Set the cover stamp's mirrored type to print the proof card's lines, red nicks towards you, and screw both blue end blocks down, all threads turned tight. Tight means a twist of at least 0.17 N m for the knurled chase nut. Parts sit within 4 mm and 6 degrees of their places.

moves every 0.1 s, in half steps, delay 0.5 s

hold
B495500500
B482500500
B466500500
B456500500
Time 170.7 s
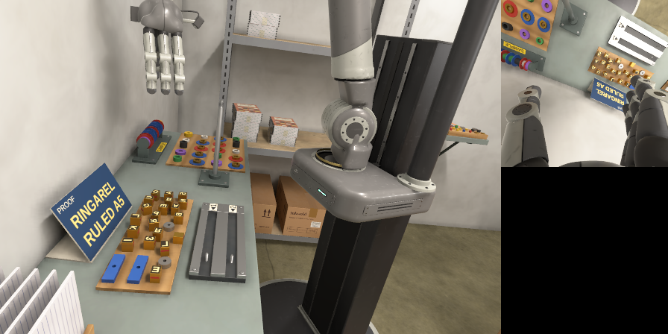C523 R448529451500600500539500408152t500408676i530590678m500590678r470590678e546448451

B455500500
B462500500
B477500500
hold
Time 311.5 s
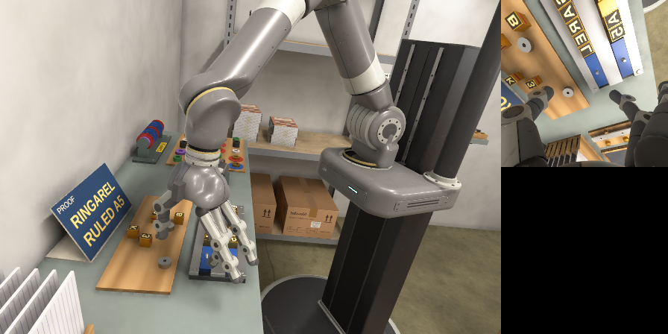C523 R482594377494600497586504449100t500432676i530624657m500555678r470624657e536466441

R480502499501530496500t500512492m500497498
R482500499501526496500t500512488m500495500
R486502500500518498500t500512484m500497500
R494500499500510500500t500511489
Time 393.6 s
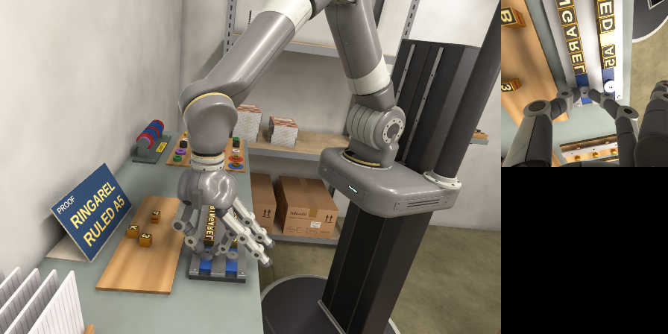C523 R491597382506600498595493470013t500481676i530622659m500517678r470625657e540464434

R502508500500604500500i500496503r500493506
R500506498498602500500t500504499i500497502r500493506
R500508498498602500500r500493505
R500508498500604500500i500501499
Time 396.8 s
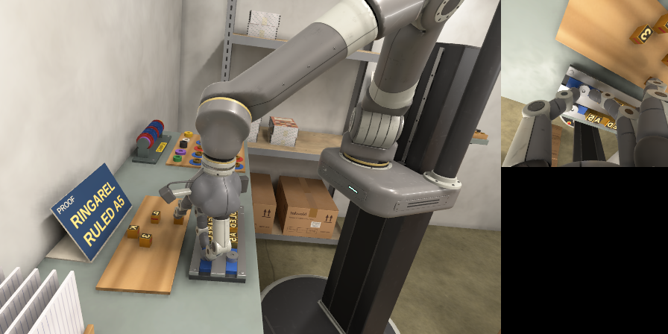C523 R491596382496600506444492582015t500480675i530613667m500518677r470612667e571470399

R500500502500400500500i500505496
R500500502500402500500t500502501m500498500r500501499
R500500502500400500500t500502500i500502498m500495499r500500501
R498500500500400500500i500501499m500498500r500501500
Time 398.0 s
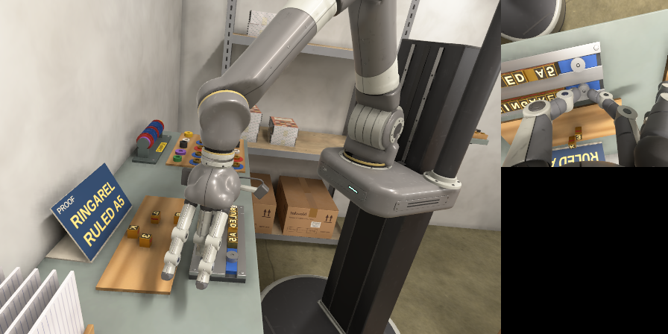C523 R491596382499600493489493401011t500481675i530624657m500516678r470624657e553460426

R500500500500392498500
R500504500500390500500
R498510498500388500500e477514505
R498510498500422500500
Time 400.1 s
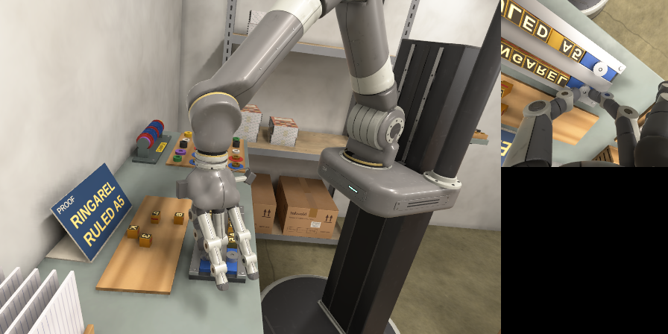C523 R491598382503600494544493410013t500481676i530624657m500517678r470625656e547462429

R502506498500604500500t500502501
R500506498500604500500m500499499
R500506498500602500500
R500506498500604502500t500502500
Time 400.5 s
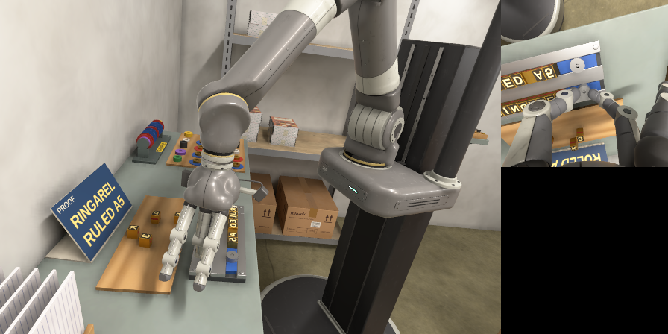C523 R491598382498600493468493406013t500480676i530624657m500517679r470625656e553461424

R498506498500608502500
R498506498500612500500t500502499
R496506497500616500500m500498500e532534438
R496506497502618500500
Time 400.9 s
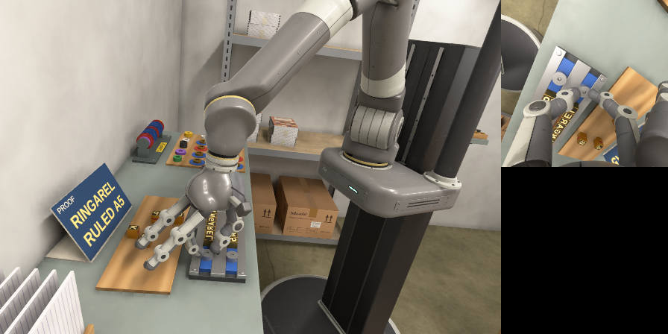C523 R491598382494600497410493456013t500480676i530624657m500517678r470625656e560462417

R495506495502618502500
R494506497502620502500m500497499
R496504501500620502500
R496506501500618502500m500496499
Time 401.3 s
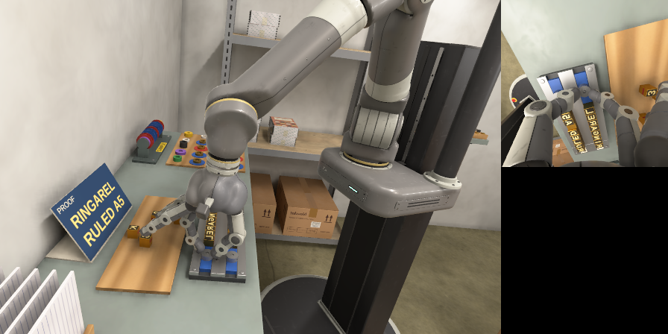C523 R491598382494600502406493535013t500481677i530624657m500517678r470625656e566465407

R494504501500618500500t500504499
R495502503500620500500m500496499
R497500504500612500500t500501498m500499499
R499498504502558500500t500496498m500504499
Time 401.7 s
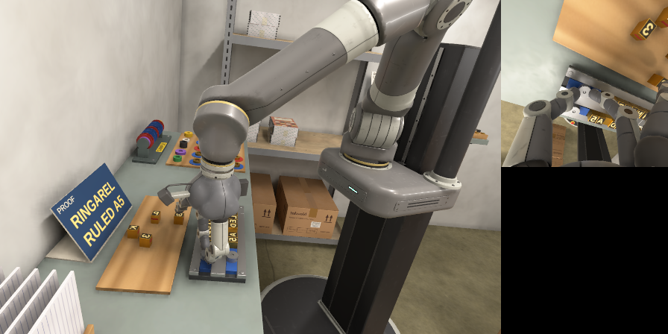C523 R491598381498600507469493595015t500480676i530624657m500518678r470625656e572473395

R501494506500492500500t500496498m500506499
R501490504500440500500t500496499m500506500
R500490500500406502500t500497500
R498494498500392502500t500498501
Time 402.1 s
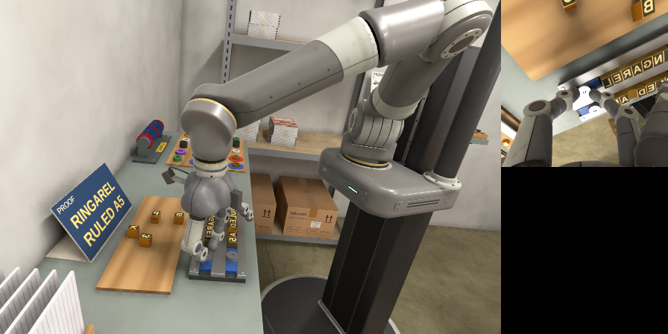C523 R491598381505600506554493584016t500479677i530624657m500518678r470625656e575483385

R500498500500388500500t500499501
R498498502500388500500m500500501
R498498500500390500500
R500498500500390500500
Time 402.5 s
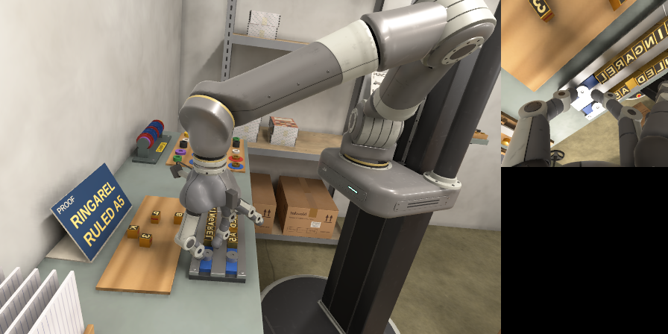C523 R491597382505600506557492582024t500475675i530624657m500523677r470625656e575482386

R500500500500390500500
R500500500500390500500
R500500500500392500500e477478543
R500502500498394498500
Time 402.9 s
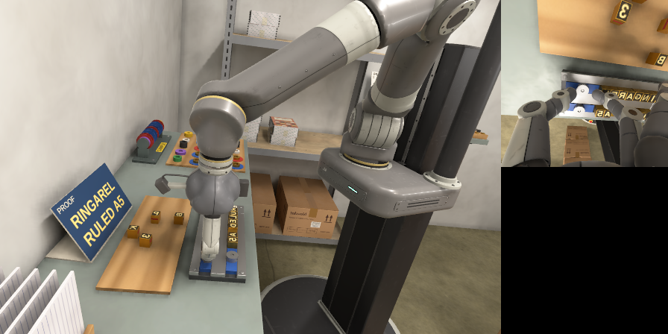C523 R491596382498600507476493597027t500473676i530624657m500524678r470625656e572473396

R500504498499398496500
R498506500501400496500
R498510500503400494500
R500510498503416494500
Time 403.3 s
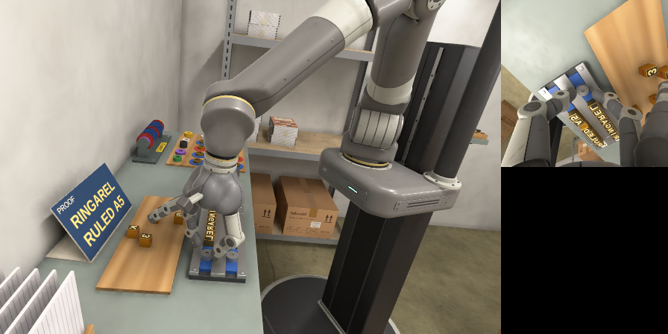C523 R491596382493600504410492544027t500473676i530624657m500524678r470625656e567465406

R500510500503446494500
R500512500503474494500
R502516500502498498500
R502516502500508500500
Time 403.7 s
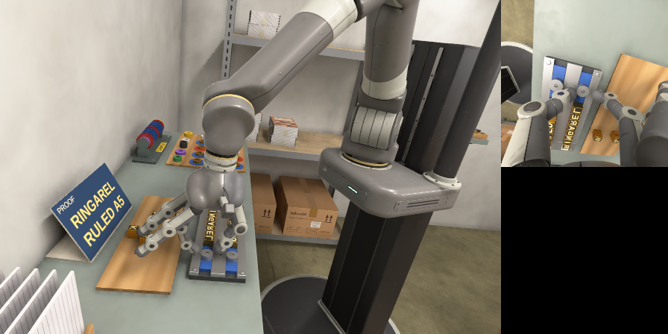C523 R490597381495600499406495465027t500473676i530624657m500524678r470625656e560462415

hold
R502516500500504500500m500501500
hold
Rt500499501
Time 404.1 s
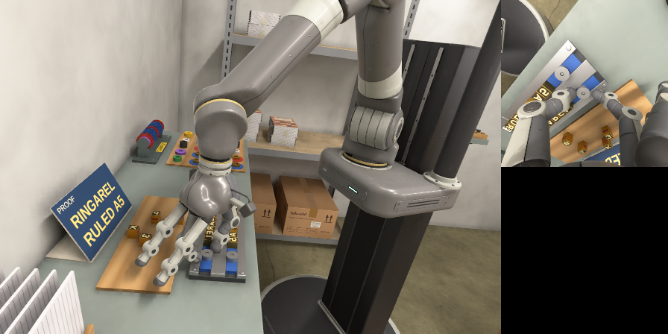C523 R490599381500600500431499427027t500474676i530624657m500524678r470625656e555464417

Rt500503501m500496500
hold
hold
Rt500503501m500500501
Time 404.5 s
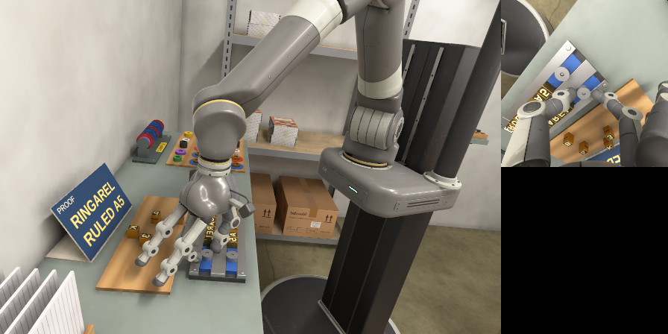C523 R490599381499600500429500429026t500474675i530624657m500524678r470625656e555464417

Rt500504500m500501500
hold
Rt500504500
hold
Rm500501500
Rt500504500
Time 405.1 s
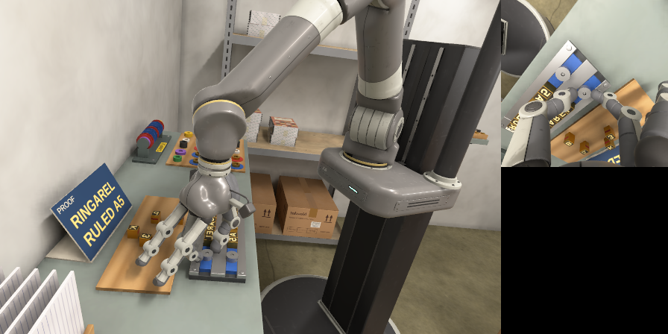C523 R491599382500600501429501430023t500477675i530624657m500523678r470625656e555464417

hold
Rt500504499i500499501m500494499r500499501
Rt500512496i500494505m500481494r500494505
Rt500520492i500493506m500469487r500493506
R500514498498510502500t500521491i500492506m500468485r500492506
R500514498498524502500t500521491i500492506m500468485r500492506
R501514496500534500500i500492506r500492506e507506481
R501514496500538500500t500520492i500492505r500492505e507508479
R501512496498540502500i500492505r500492505e507506483
R500512498498540502500i500492505r500492505
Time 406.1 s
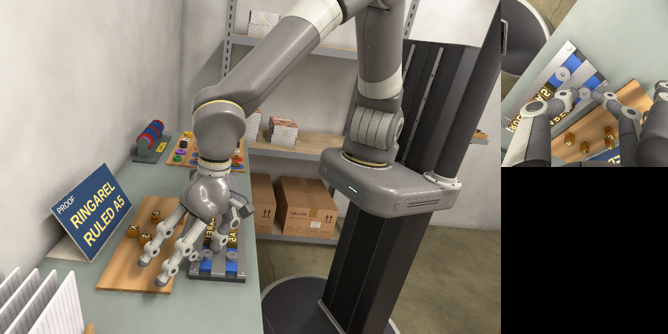C523 R491599382500600501429500430020t500478675i530620661m500521677r470620660e555464417

R498512498500540500500i500492505r500492505
R498512498500540500500i500492504r500492505
R499512496500540502500r500492504
R498512498500540502500i500496502
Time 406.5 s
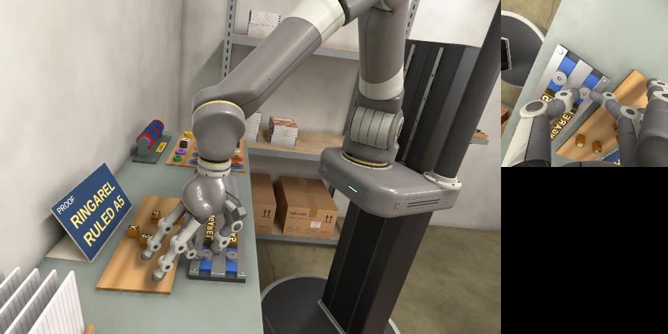C523 R491599382500600501415500447016t500480674i530610668m500519676r470611667e556464414

R498512498500542502500i500496501
R498512498500542502500
R498512498500540502500
R498512498500540502500
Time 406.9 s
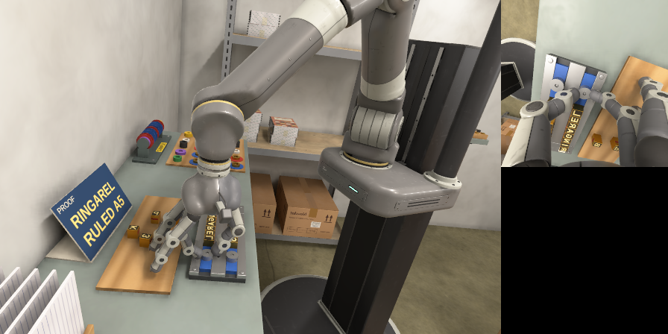C523 R491599382501600500404501473016t500480674i530600674m500519676r470601673e558465412

R498512498500542502500
R498512500500542502500
R498512500502534500500
R498512500502520500500
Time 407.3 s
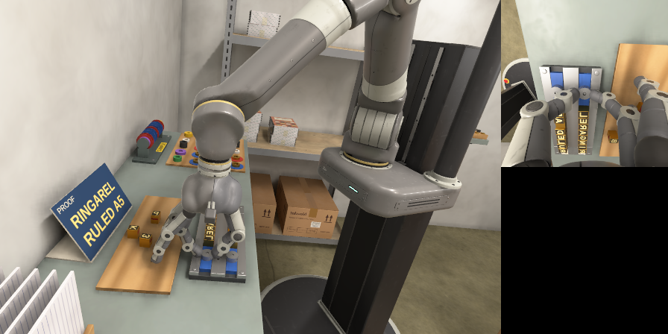C523 R491599382500600500400500501016t500480674i530594676m500519676r470596676e560466410

hold
hold
R496510497500504502500t500510497m500484494
R496508497t500499500m500499500
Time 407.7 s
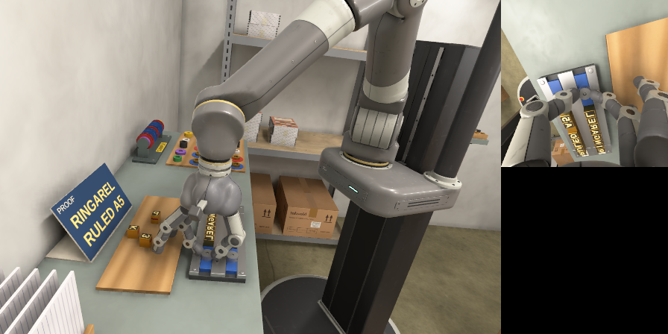C523 R491599382500600500404500529017t500480674i530594676m500520677r470596676e561466408

R497506495t500499500m500501500
R497504495502500502500t500499500
R497496495500486502500
R496490497500468500500i500502499r500502499
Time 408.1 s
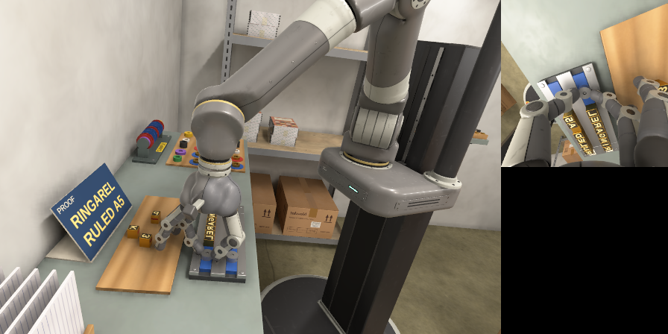C523 R491599382501600500406500535017t500480674i530594676m500520677r470596676e562467407

R498492500500446500500i500504498r500504498
R500498500500428500500
R500500500500422500500t500499500i500511495m500501500r500510494
R498500500500422500500t500498501i500514492m500502501r500516491
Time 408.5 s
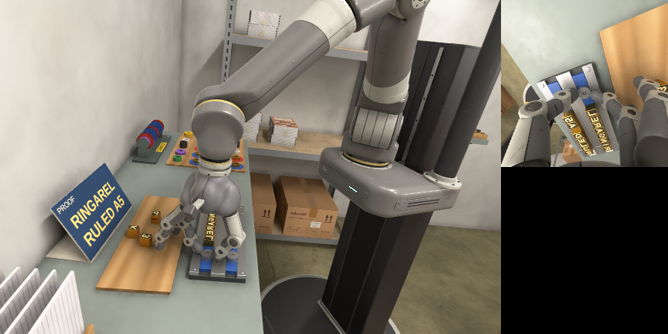C523 R491599382500600500406500535021t500477674i530594676m500521677r470596676e562467407

R500500498500422500500i500518489r500518488e489496517
R500500498500424500500t500498501i500514491m500502501r500512492
R502504500500442500500i500508495
R500508502500464500500i500505496r500504497
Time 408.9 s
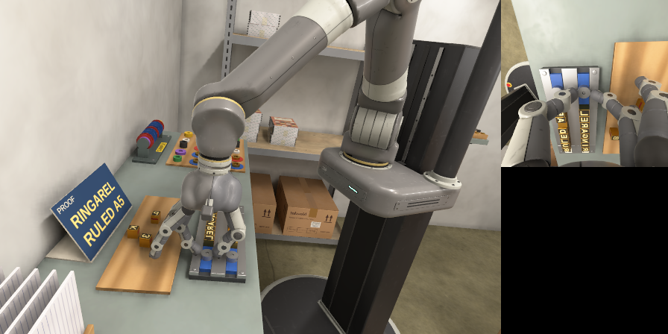C523 R491598382500600500400500496021t500477674i530597674m500521677r470599674e560465411

R500514500500488500500i500504496r500504497
R500516500500506500500t500503500i500506495m500496500r500505495
hold
Rt500503501
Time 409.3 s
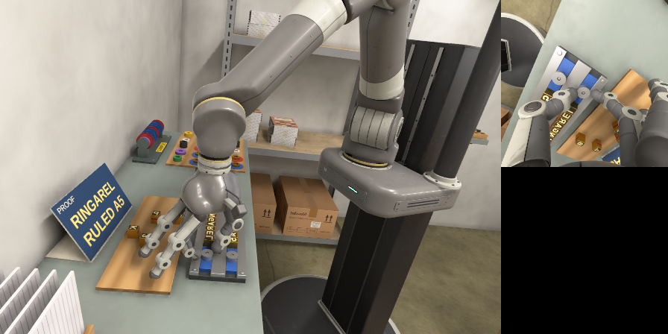C523 R491598381500600500421500439024t500475675i530616664m500523678r470617663e557464415

Rt500503501m500496501
Rm500501500
Rt500503499i500499501m500494498r500505496
Rt500512495i500494505m500481492r500502498
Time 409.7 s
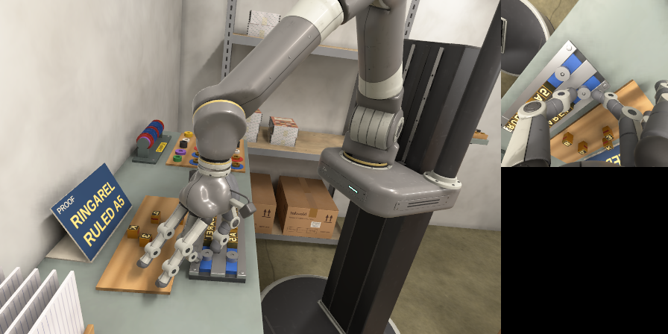C523 R491599381500600500430500429024t500475675i530622659m500523678r470623659e555464416

R500516498t500519492i500493506m500469486r500498502
R502514500498504502500t500521491i500492506m500467484r500493505
R502514498498518500500i500492506r500493505
R502514498500530500500t500520492i500492506r500493505
R503514496500536500500i500492505r500492505
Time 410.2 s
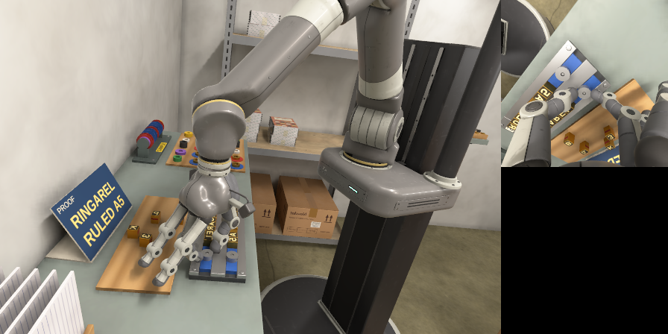C523 R491599382500600501429500429021t500476675i530624657m500521678r470620661e555464416

R503512496500538500500i500492505r500492505
R502512498500540500500i500492505r500493504
R502512498500542500500i500492505m500469485r500494504
R503512496500542500500i500492505r500495503
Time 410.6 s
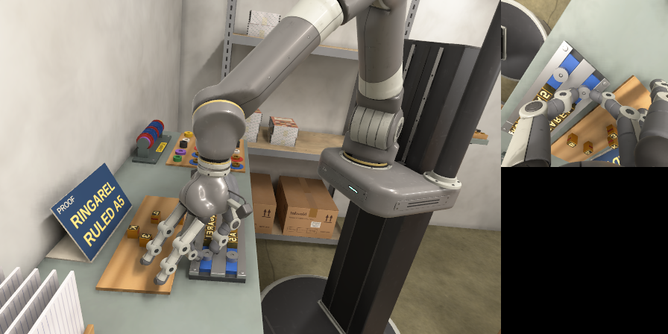C523 R490599382500600500423500436016t500478674i530614665m500518677r470613667e555464416

R503512492500540500500
R503512490498540502500i500496502r500499500
R503512490498540502500
R502512488500540500500r500499500
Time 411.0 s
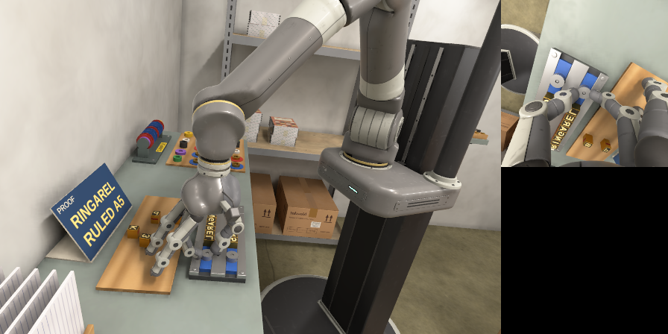C523 R490599382500600500409500460016t500479674i530605671m500518677r470604672e557465414

R502512486500540500500i500499500r500497501
R502512488500542502500e514510476
R501512492500542502500i500498500r500496501e514512476
R501512492500540502500
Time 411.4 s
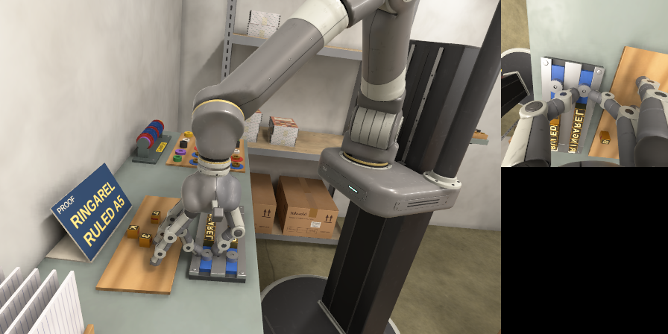C523 R490599383500600500401500487015t500479674i530598676m500517676r470600674e558465412

R501512494500538500500
R499512492500524500500
R499512492500510502500
hold
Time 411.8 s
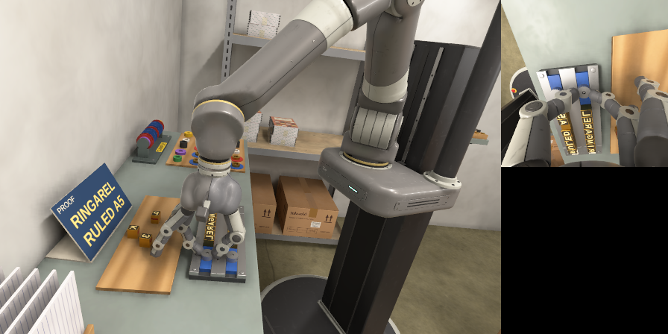C523 R491599382500600501401500516016t500479674i530596676m500518676r470597675e560466409

hold
R497510491t500509497m500484494
R497508491t500500501m500499500
R497506491t500498500m500501500
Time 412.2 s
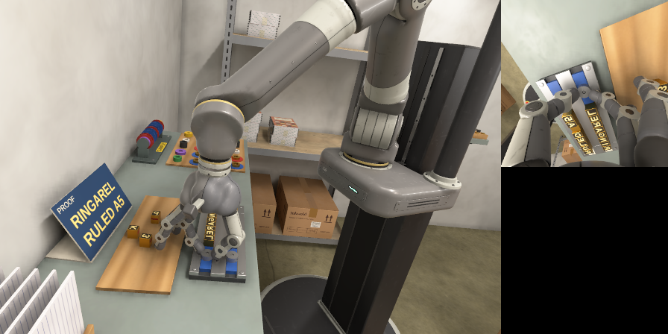C523 R491599383500600500406500535016t500479674i530594676m500518676r470594676e562467406

R497504491m500501500
R499500494
R499496496i500502499m500501500r500502499
hold
Rm500499500
hold
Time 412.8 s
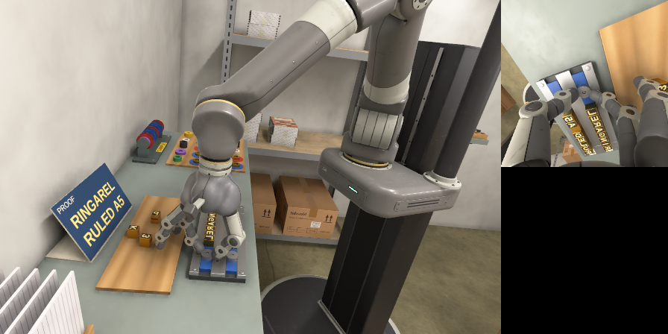C523 R491599382500600500407500536019t500477674i530594676m500520677r470594676e563467407

R500500500
R500498500m500499499
R500486500
R500474500t500496500i500502499m500504499r500502499
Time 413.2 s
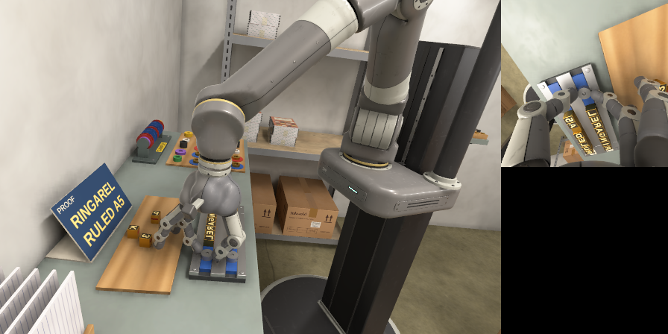C523 R491599382500600500407500537022t500476674i530595675m500522677r470596675e563467406

R502470502500494500500t500485501i500515492m500515501r500515492
R501470504500486500500t500476502i500520489m500523502r500520489
R502462510500480500500t500475501i500516490m500524501
R507454519500476498500t500483501i500513491r500514490
R510448530500474498500i500510492m500509500r500510492
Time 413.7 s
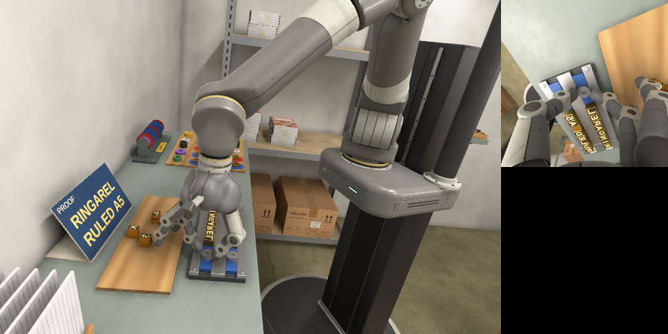C523 R491597382499600500407499537021t500476674i530596675m500521676r470596675e564466407

R512450538500474500500
R517450549500474500500
R520450556502474498500i500502498
R516458551502480498500r500501499
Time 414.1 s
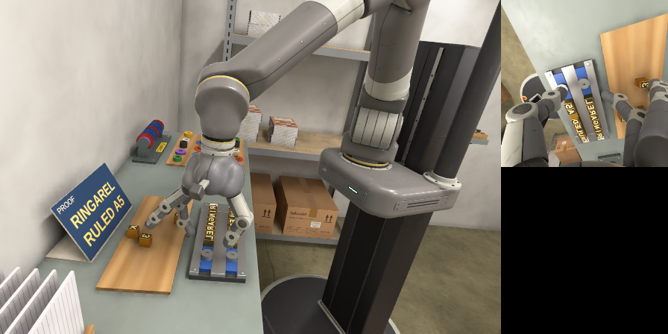C523 R491589383499600500403499526068t500453676i530615664m500545678r470615665e566462412

R512472542502486500500
R507486523
R503496507500498498500
hold
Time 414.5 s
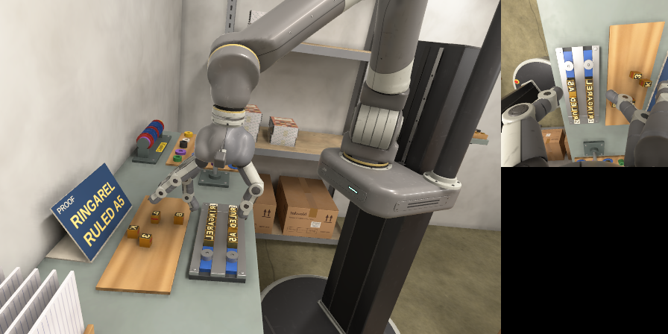C523 R494577393499600499400499505079t500448676i530623658m500550678r470624658e570455424

hold
hold
hold
hold
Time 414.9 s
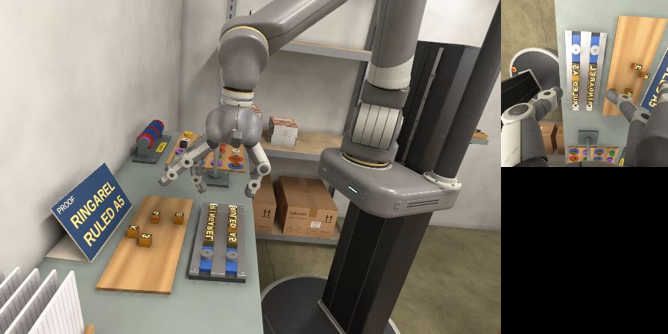C523 R497572400499600500400499496079t500448676i530624657m500550678r470624657e574451434

hold
hold
hold
hold
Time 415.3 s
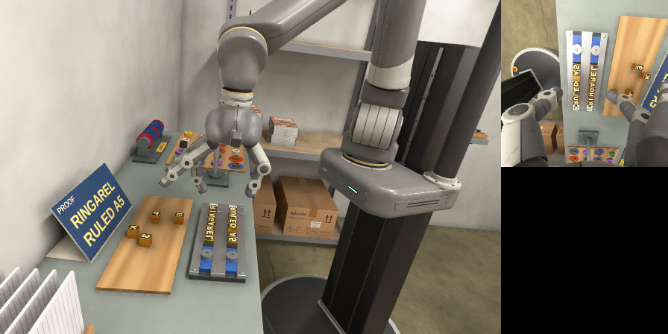C523 R497572400500600500400500496079t500448676i530624657m500550678r470624657e574451434

hold
hold
hold
hold
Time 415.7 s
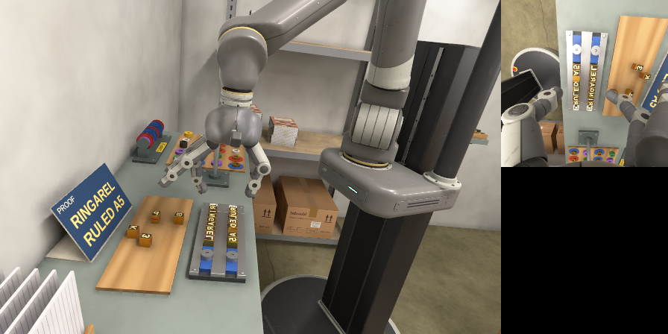C523 R497572400500600500400500496079t500448676i530624657m500550678r470624657e574451434

done
